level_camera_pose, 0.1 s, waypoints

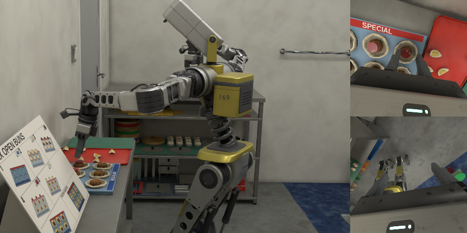R 99 294 2269, 0 100 0, 52 0 85, 110. L -343 499 1628, -24 97 -1, -3 0 100, 40. Camera 1429, 1 21 98, 100 -3 0
R525573817500600500552500585110 L414625657476597499497500600040

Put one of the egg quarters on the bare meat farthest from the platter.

R525573817500600500552500586110 L412624668482598500500500600052
